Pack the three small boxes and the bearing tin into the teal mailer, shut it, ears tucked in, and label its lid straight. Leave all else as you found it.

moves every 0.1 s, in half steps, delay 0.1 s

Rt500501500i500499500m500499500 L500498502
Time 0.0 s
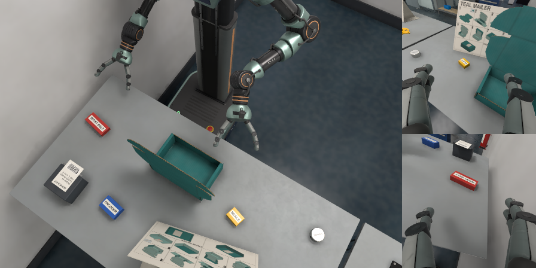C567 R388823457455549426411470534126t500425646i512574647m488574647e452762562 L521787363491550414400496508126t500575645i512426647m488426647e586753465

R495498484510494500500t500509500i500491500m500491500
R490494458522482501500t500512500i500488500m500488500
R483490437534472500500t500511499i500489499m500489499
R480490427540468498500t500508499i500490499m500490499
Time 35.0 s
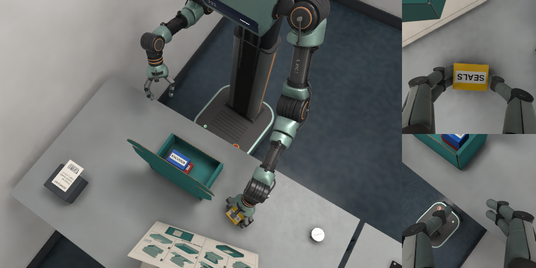C567 R445812430504588452401497488064t500459645i512540647m488540647e493770520 L521840307473594479437500577054t500539645i512468647m488467646e570761388

L500486502
L500472502
L498450510498504500500
L493426524498514500500
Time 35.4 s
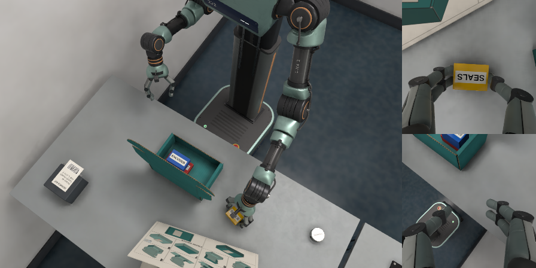C567 R445812430504588452401497488064t500459645i512540647m488540647e493770520 L521837307473594478437500577054t500539645i512468646m488468647e571761388

L486420545498528502500
L477432565498542502500
L472448577498550502500
L464454582498556502500
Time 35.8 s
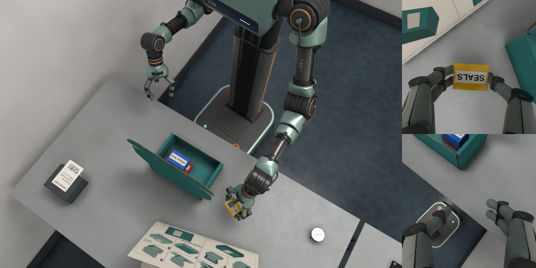C567 R445812430504588452401497488064t500459645i512540647m488540647e493770520 L518824314469593482451501587054t500539645i512468646m488468647e578764393

L458460580498556502500
L454464578500556502500
L450470577500556500500
L446476575500556498500
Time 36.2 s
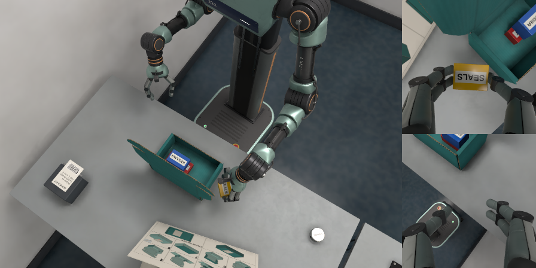C567 R445812430504588452401497488064t500459645i512540647m488540647e493770520 L510815331463593493487502599054t500539645i512468646m488468647e578766398

L439484567500554498500
L435490555500554498500
L432496541502552496500
L431500529502550496500
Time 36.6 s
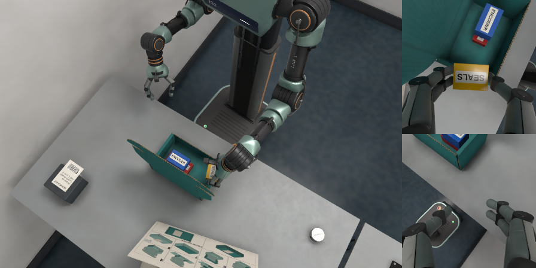C567 R445812430504588452401497488064t500459645i512540647m488540647e493770520 L497812344465593507526503596054t500539645i512468646m488468647e566768402

L441508521502544496500
L459520514502530498500
L478520507502516498500
L494510502500506500500
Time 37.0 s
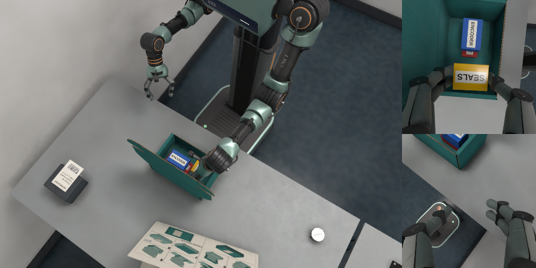C567 R445812430504588452401497488064t500459645i512540647m488540647e493770520 L485814349471594518554500584054t500539645i512468646m488468647e551765401

hold
hold
L502498502
hold
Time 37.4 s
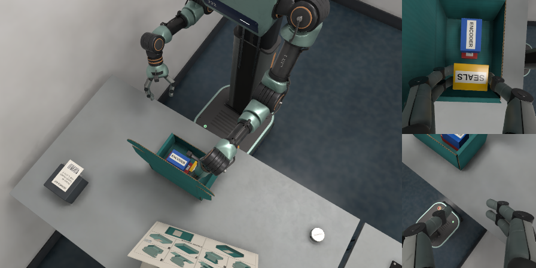C567 R445812431504588452401497488064t500459645i512540647m488540647e493770520 L484816349472594519556500583054t500539645i512468646m488468647e550765400

hold
L502498502
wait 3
L502524502
L502550500
L502566500500498500500
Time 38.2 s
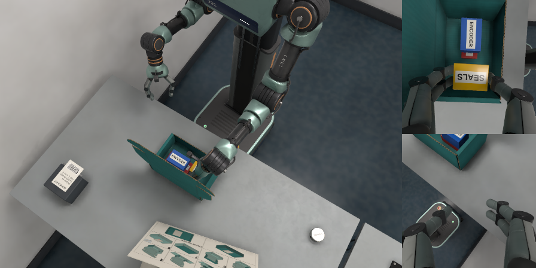C567 R445812431504588452401497488064t500459645i512540647m488540647e493770520 L484817349472594519556500583054t500539645i512468646m488468647e550765401

L502564498
L502566502
L502560502
L502548502
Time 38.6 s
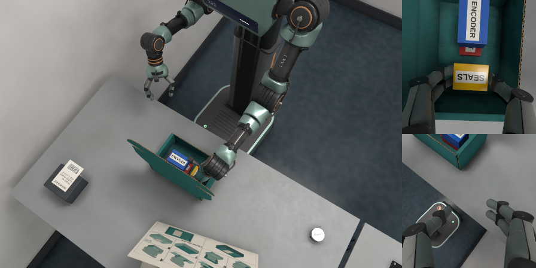C567 R445812430504588452401497488064t500459645i512540647m488540647e493770520 L485831349472594519556500583054t500539645i512468646m488468647e550764400

L502532502
L502514502
L500504502
hold
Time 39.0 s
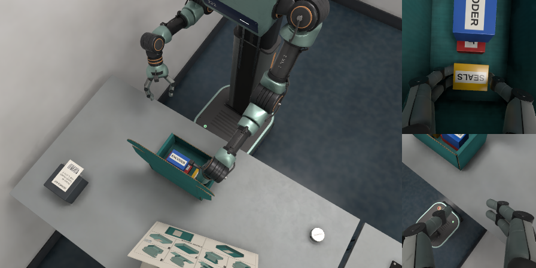C567 R445812430504588452401497488064t500459645i512540647m488540647e493770520 L485839349472594519556500583054t500539645i512468646m488468647e549764399

hold
Lt500487498i500510498m500510498
Lt500496500i500504500m500504500
Lt500501500i500499500m500499500
Lt500502500i500498500m500497500
Lt500502500i500496500m500496500
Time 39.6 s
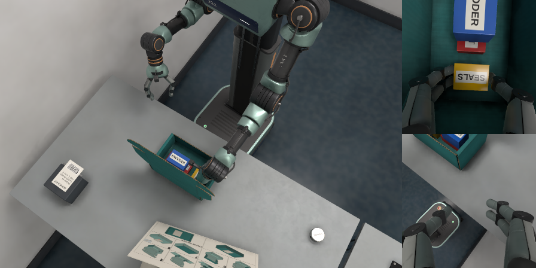C567 R445812431504588452401497488064t500459645i512540647m488540647e493770520 L485839349471594519555500583058t500541645i512466647m488467646e548764399

Lt500503500i500496500m500495500
Lt500505500i500492500m500489500
Lt500504500m500488500
Lt500499500m500489500
Lt500498500m500491500
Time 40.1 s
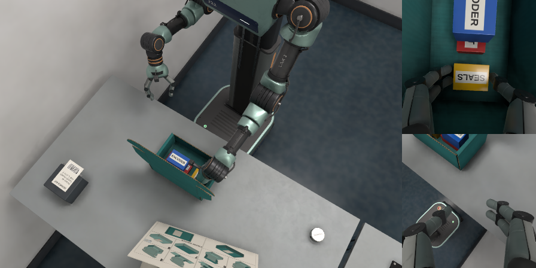C567 R445812431504588452401497488064t500459645i512540647m488540647e493770520 L485839349471594519555500583069t500546645i512460647m488460646e548764399

L502496502m500494501
L502482502
L502462500m500500501
L502444502m500505500
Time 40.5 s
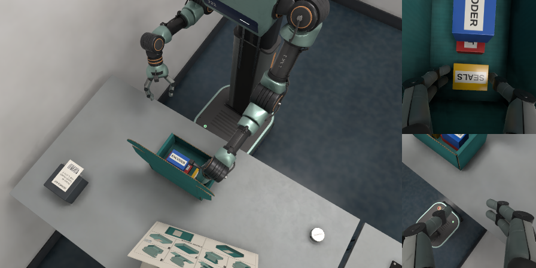C567 R445812430504588452401497488064t500459645i512540647m488540647e493770520 L485838349472594519556500583072t500544645i512458647m488452647e549764399

L506432504500498500500
L523414511498490500500m500504500
L545402516498480502500m500502500
L573410526496468502500
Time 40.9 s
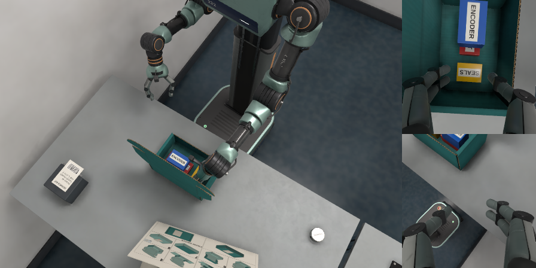C567 R445812430504588452401497488064t500459645i512540647m488540647e493770520 L486825349471594517553501585070t500544645i512458647m488456647e552766402

L596424529494458504500
L609444527494450504500
L613456518496448504500
L610470505498448502500
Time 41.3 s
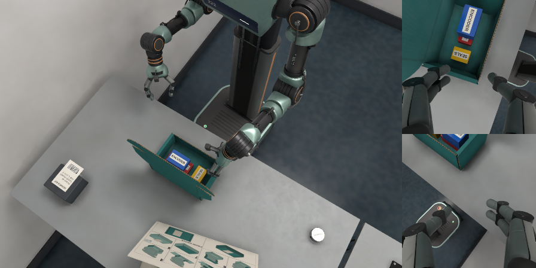C567 R445812431504588452401497488064t500459645i512540647m488540647e493770520 L504809354466594504527506596070t500544645i512458647m488457647e574771411

L608480489498446502500
L603490469498446502500
L600498455500446502500
L597508439500446502500
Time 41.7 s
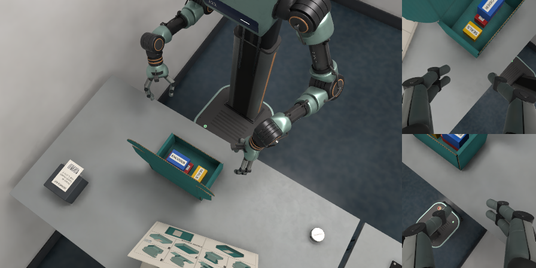C567 R445812430504588452401497488064t500459645i512540647m488540647e493770520 L526804352466593489490508599070t500544645i512458647m488457647e606762409

L595514429500446502500
L590518423502448502500
L590518421502448502500
L592518419500448502500
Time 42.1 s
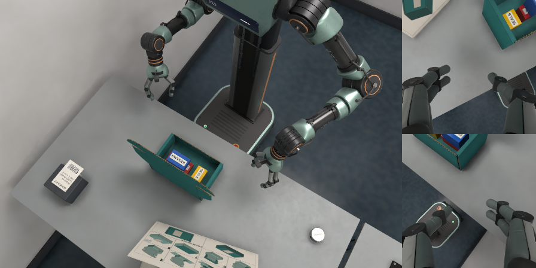C567 R446812430504588452401497488064t500459645i512540647m488540647e493770520 L545807338471593478454507589070t500544645i512458647m488457647e625743398

L590518421500448502500
L590518423500448502500
L590516423500448502500
L592514423498450502500
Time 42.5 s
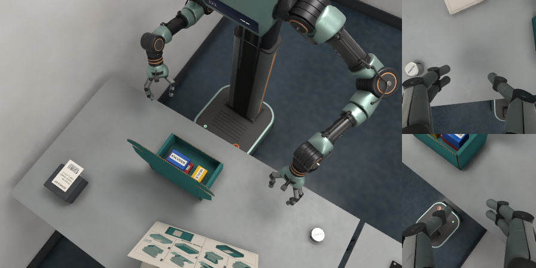C567 R445812430504588452401497488064t500459645i512540647m488540647e493770520 L565812321479593469425505566070t500544645i512458647m488457647e630732392

L594514425498450504500
L595512427498450504500
L595512427498450504500
L585516436498456504500
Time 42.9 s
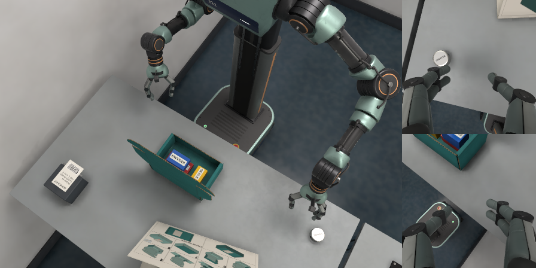C567 R445812430504588452401497488064t500459645i512540647m488540647e493770520 L584815305489592464406502535070t500544645i512458647m488457647e629731389

L571520446498462502500
L548524466498474502500
L525528485500486500500
L508520498
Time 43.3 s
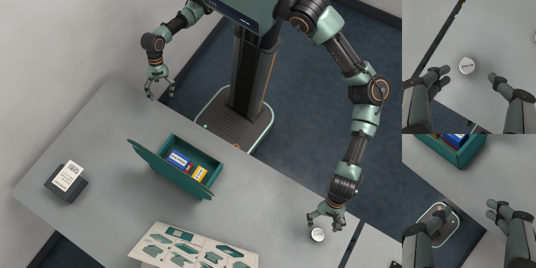C567 R446812430504588452401497488064t500459645i512540647m488540647e493770520 L599819293496592461400500509070t500544645i512458647m488457647e623736387

hold
hold
L500496502
L500500500t500504500i500495500m500496500
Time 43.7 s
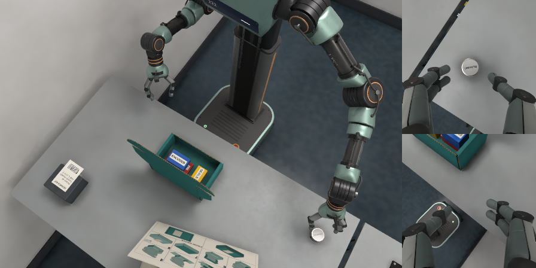C567 R445812430504588452401497488064t500459645i512540647m488540647e493770520 L600822293497592461400500507070t500544645i512458647m488457647e621739387

L500522496498498500500t500506500i500493500m500494500
L496546490
L493562486
L493558486
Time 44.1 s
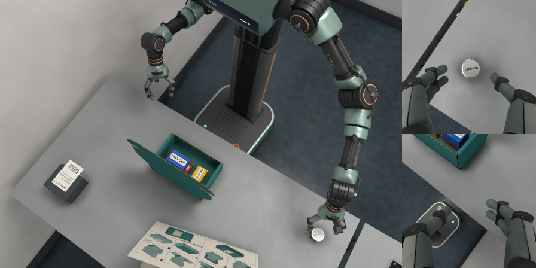C567 R446812430503588452401497488064t500459645i512540647m488540647e493770520 L601827291497592461400500506080t500549645i512452647m488452647e616743387

L496552490
L498536494
L500518500
hold
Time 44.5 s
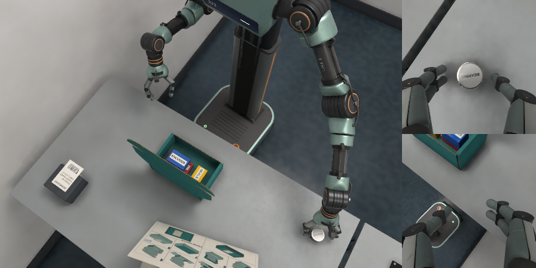C567 R445812430504588452401497488064t500459645i512540647m488540647e493770520 L599838288497592461400500506081t500550645i512451647m488451647e604749383

hold
L500498502
hold
hold
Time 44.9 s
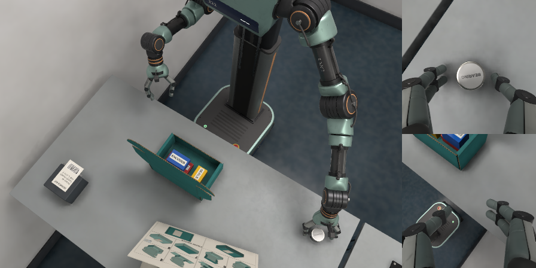C567 R446812430503588452401497488064t500459645i512540647m488540647e493770520 L600839288497592461400500506081t500550645i512451647m488451647e604749382

hold
hold
L500496504
L500494504
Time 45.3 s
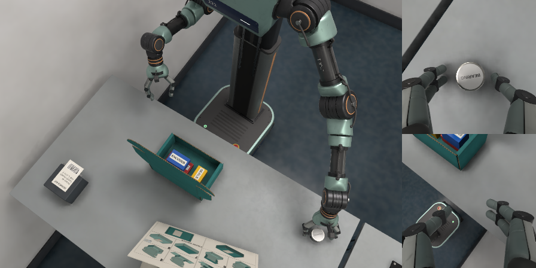C567 R445812430504588452401497488064t500459645i512540647m488540647e493770520 L599839288497592461400500506081t500550645i512451647m488451647e603749382

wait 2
L498496502
hold
Lt500490500i500508500m500508500
L500498504t500486500i500512500m500512500
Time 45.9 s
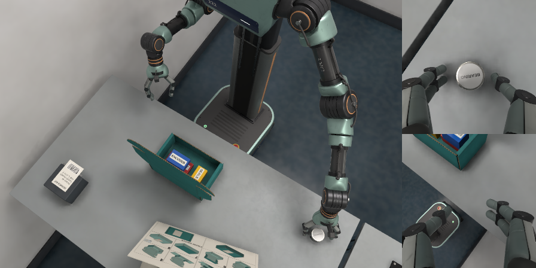C567 R445812430504588452401497488064t500459645i512540647m488540647e493770520 L599839288497592461400500506081t500549645i512451647m488451647e604749383

Li500512500m500512500
L500498502t500489500i500512500m500512500
Lt500489500i500512500m500512500
Lt500501500i500512500m500512500
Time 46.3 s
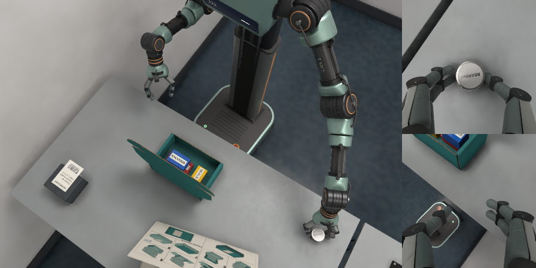C567 R445812430504588452401497488064t500459645i512540647m488540647e493770520 L600839289497592461400500506051t500534646i512466647m488466647e604749383

Lt500499499i500500499m500500499
Lt500492498i500503499m500502499
Lt500482496i500505498m500505498
Lt500484496i500509498m500508498
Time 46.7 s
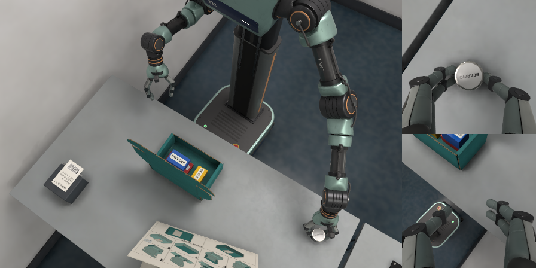C567 R445812430504588452401497488064t500459645i512540647m488540647e493770520 L600839288497592461400500506046t500532645i512469646m488469647e604749383

Lt500483496i500513497m500513497
Li500514497m500514497
hold
Li500514497
L498484502
L498466504
